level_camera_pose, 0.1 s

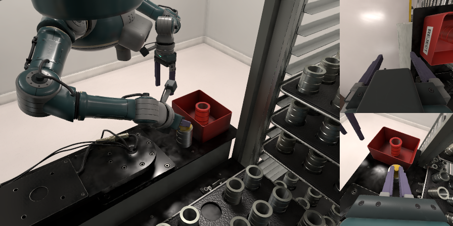R 46 525 622, 44 66 61, 81 0 -58, 12. L -19 548 858, -2 99 -11, 57 -8 -82, 80. Camera 701, 0 62 79, 100 0 0
R511631405544566561581500442012 L495637464498599489557492418080

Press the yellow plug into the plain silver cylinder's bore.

R511635406544567560581500442000 L495637465
